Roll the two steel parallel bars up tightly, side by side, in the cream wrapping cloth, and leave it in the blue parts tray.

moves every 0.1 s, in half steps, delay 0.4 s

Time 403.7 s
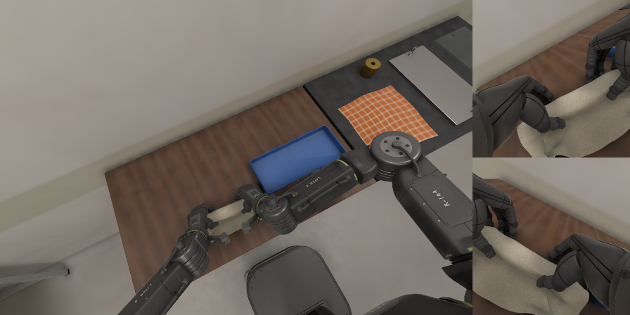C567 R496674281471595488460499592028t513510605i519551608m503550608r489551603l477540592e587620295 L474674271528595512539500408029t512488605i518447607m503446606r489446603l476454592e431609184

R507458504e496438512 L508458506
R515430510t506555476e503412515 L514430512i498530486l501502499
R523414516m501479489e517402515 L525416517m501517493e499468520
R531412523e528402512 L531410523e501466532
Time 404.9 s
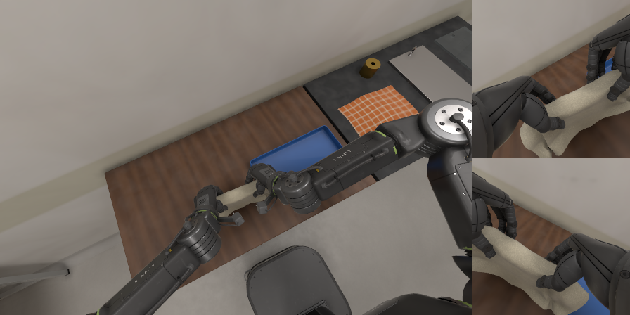C567 R507653291471595488459500591028t513509605i518551608m504549609r489550603l477540592e600595299 L485653281529595512540499408029t512488605i518448607m505447607r490447603l476456592e433601197

R591496586e584498474 L592496584502496501500e581506601
R590496587e575498473 L592494584t507445474e587502597
R587498584500498500500e563498474 L589496580503496499500m502517492e591506586
R583502579e550500477 L585500576503496499500e594510576
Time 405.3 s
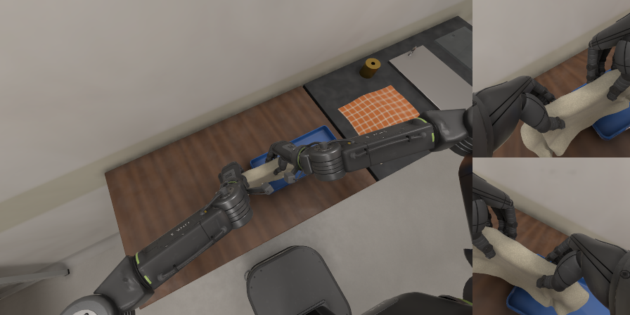C567 R523652307471595487458500591028t513509605i519550608m502549609r489550603l477540592e620596298 L501652297528595512542499409029t512488605i518448607m502447607r489447603l476457592e442601219

R575508568e539504482 L574508566e585512562
R561516556e524510488 L562516555m501518492
R543516538e513504493 L543516538
R522510518501500498500e506504497
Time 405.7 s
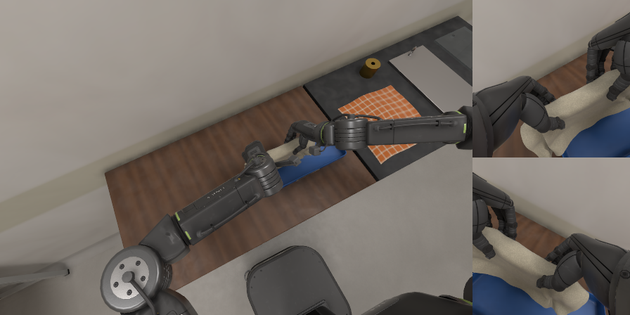C567 R538652323471595486456500590028t513509605i518550608m502549609r489550603l477540592e634595293 L517652313528595512543499410029t512489605i518448607m503447607r489447603l476457592e457602237

Re500502500
hold
R497496496 L497494496m497517492
R499496497
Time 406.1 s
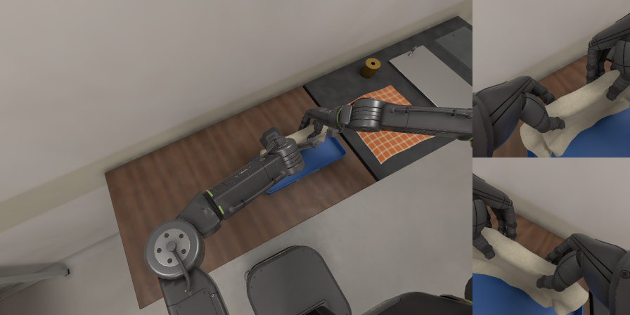C567 R550655335471595486455500590028t512509605i518550608m502549609r489550603l477540592e641596290 L529655324528595513544499410029t512489605i518448607m507447607r490447603l476457592e471604246

hold
hold
L497496496500498500500
R497496494 L494496495
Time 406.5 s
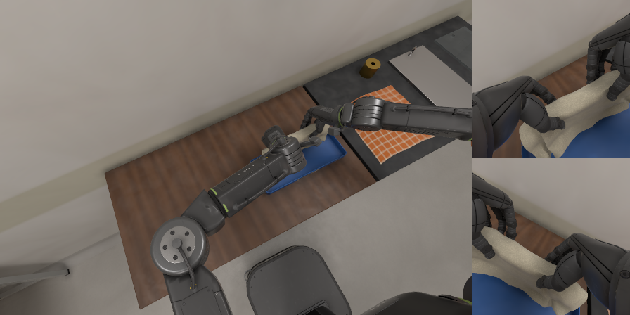C567 R551656336472595486455500589028t512509605i518550608m502549609r489550603l477540592e641596289 L530656325528595514544500410029t512489605i518448607m507447607r490447603l476457592e472605246

R497496494
hold
hold
hold
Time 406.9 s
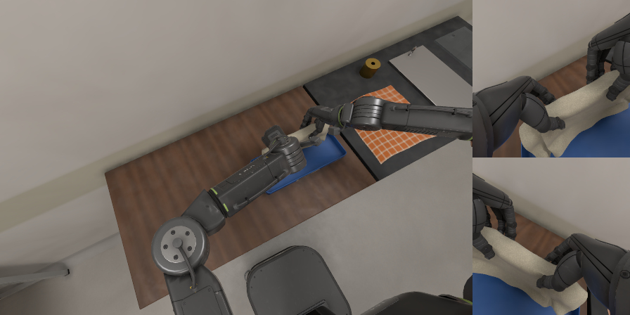C567 R551656336472595486455500589028t512509605i519550608m502549609r489550603l477540592e641596289 L530656325528595514544500410029t512489605i518448607m504447607r489447603l476457592e472605246

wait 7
R500498496 L498498495
R501516494500498500500 L499516493500498500500
R501536489 L502534488500496500500
R505544482r501492497 L506544480
R510542472 L510540472
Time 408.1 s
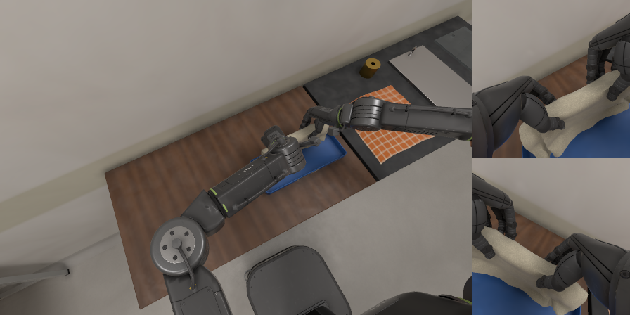C567 R551656336472595486455500589028t513509605i519550608m502549609r489550603l477540592e641596290 L530656325528595514544500410029t512489605i518448607m504447607r489447603l476457592e472605246

R514532464 L514532464
R516526461 L516526461
R519520460 L517520459
R519518460 L517518459e499510497
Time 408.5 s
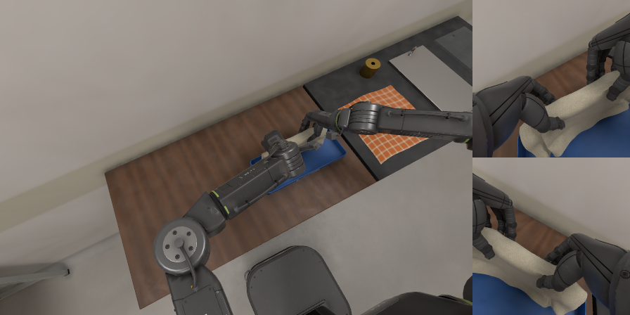C567 R551661335472595486454500589028t513509605i519550608m502549609r489550603l477540592e641599290 L530661323527595514545500411029t512489605i518448607m504447607r489447603l476457592e472608246

R516516461 L516516461e499508497
R515514463 L515512463e499508497
R514512464 L514512464e499510497
R512512468 L512510468e499510497
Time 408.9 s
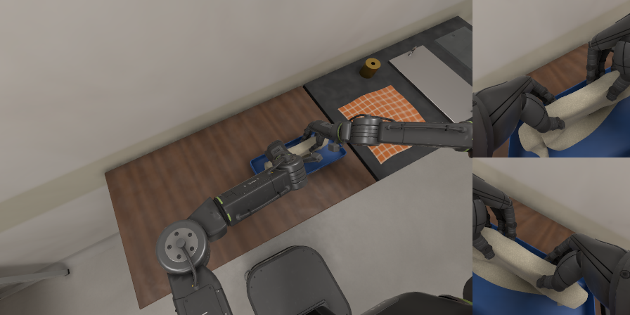C567 R554667329472595486455500589028t513509605i519550608m502549609r488550603l477540592e644602288 L533667317527595514546500411029t512489605i518448607m504447607r489447603l476457592e471612245

R510512476 L508512475e501510498
R506512485 L506512485e501510498
R503508490 L502508492e504504502
hold
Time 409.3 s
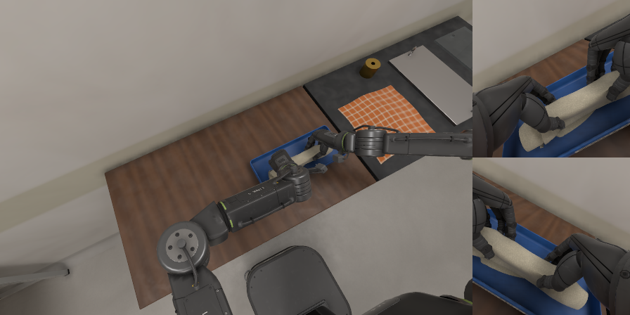C567 R557670322472595486454500589028t513509605i519550608m502549609r488550603l477540592e648603285 L536670311527595514546500411029t512489605i518448607m504447607r489447603l476457592e471613245

hold
hold
hold
R499504497t504550481i497472487m502482490r501495498l499503500 L499502497t506450480i498527488m500514494r500505498l499498500
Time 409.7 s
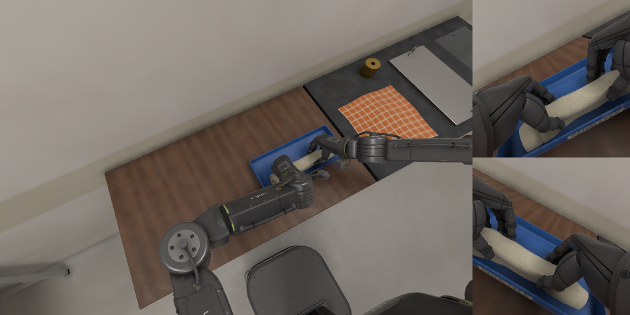C567 R558672320472595486454500589028t513509605i519550608m502549609r488550603l477540592e649604284 L537672308527595514546500411029t512489605i518448607m504447607r489447603l476457592e471615244

Rt502533493i499490497m501500498r501505500l496514502 Lt503467493i499507497m499500498r500494500l497488502
Rt500505500i500514499m500515498r501516500l498528502 Lt501497500i500486499m499485499r500484500l499473501
Rt500494500i500522498m500522498r501520500l501531499 Lt501509499i500481498m499482498r500480499l501473500
R498502499500498500500t500489500i498520497m501518497r501517499l503520498 Lt501514499i500480497m499482498r500484499l503481498
Rt500490499i499515497m501514497r500512499 Lt500512499i500487498m500490499l502490497
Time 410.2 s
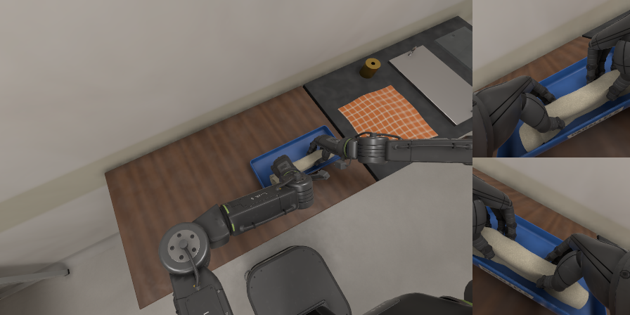C567 R558672319472595486454500589028t513509605i519550608m503549609r489550603l476541592e649605284 L537672308527595514546500411029t512489605i518448607m505447607r489447603l476456592e471615245

Rt500497499i499505499m500506498r500506499l502505498 Lt500504500i500495500m500496500l501495498
Li500501500
R499486497 L499486497l501499500
R499464497i500499500m500499500l500501500 L499466497i500501500l501501501
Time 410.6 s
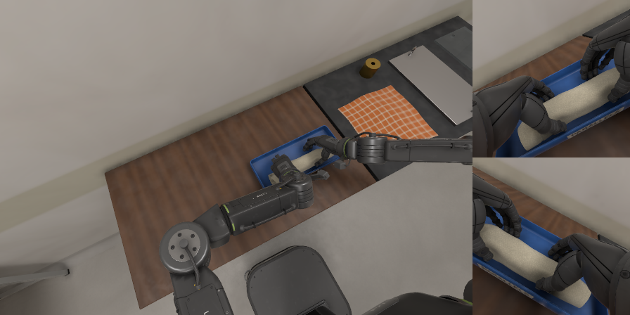C567 R558673320472595486454500589054t513505605i518573606m503571606r490571603l476573592e649605284 L537673308527595514546500411056t513495605i518427605m503426605r489426602l476427592e471615245

R502444496l500499501 L497446496l500501500
R505434496l500499500e514472491 L497434492l500499500
R515426492e523470482 L493426483l500499500e485442499
R532416487l500501500 L487416468
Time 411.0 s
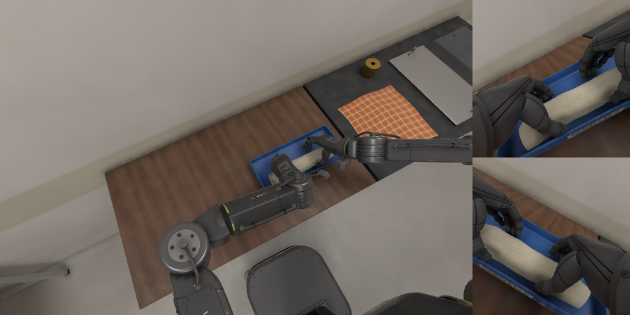C567 R558672319472595486454500589058t513504604i517575605m503575605r490575602l477577591e649605284 L537672308527595514546500411058t513496605i518426605m503425605r489425602l477423591e471615245

R545410483l500499501 L480410456
R554406478l500499500 L478406448e478352477
R546424481l499500500 L481422454e491344478
R529454488l500502500 L485452472e502386483
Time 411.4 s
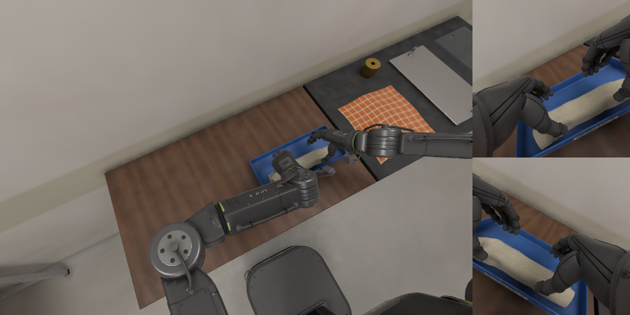C567 R560660319472595486454500589058t513504604i517575605m503574605r490576602l477576591e652600282 L537660307527595514546500411059t513496605i518425605m503425605r489425602l477423591e469608245

R512482495 Le500460491
L495496497
hold
hold
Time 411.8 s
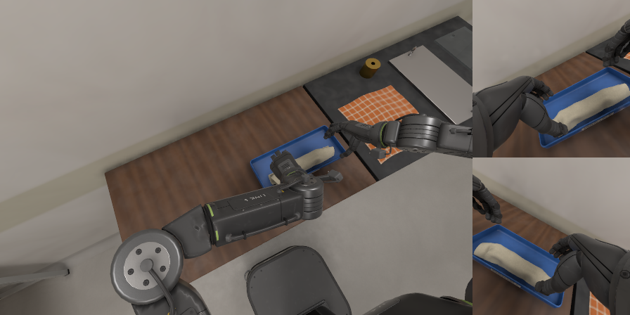C567 R569646316472595486454499589058t513504604i517575605m503574605r490576602l477576591e661598273 L534645299527595515546501411059t513496605i518425605m503425605r489425602l477424591e465588241

hold
hold
hold
hold
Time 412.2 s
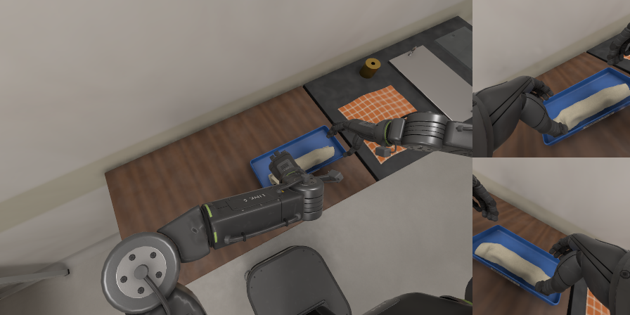C567 R569645316472595485454500589058t513504604i517575605m503574605r490576602l477575592e662598272 L533644299527595514546500411059t513496605i518425605m503425605r489425602l477424591e465583240

hold
hold
hold
hold
hold
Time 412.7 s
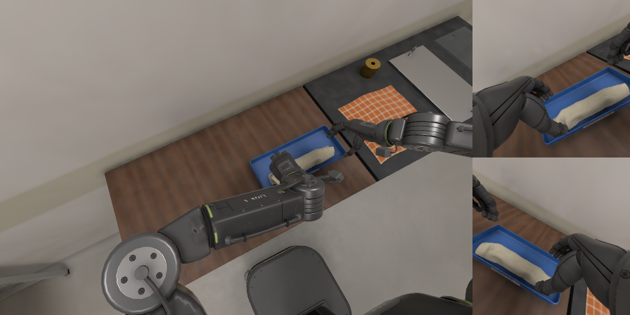C567 R569645316472595486454500589058t513504604i517575605m503574605r490576602l477575592e662598272 L533644298527595514546500411059t513496605i518425605m503425605r489425602l477424591e465583240

hold
hold
hold
hold
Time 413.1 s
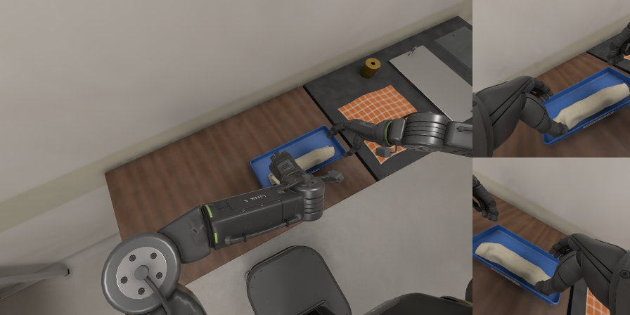C567 R569645316472595486454500589058t513504604i517575605m503574605r490576602l477575592e662598272 L533644298527595514546500411059t513496605i518425605m503425605r489425602l477424591e465583240

hold
hold
hold
hold
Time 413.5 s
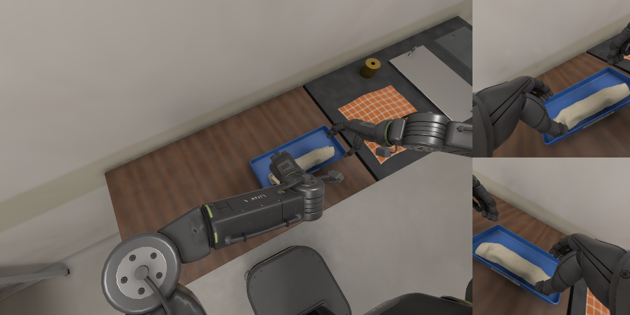C567 R569645316472595486454500589058t513504604i517575605m503574605r490576602l477575592e662598272 L533644298527595514546500411059t513496605i518425605m503425605r489425602l477424591e465583240

done
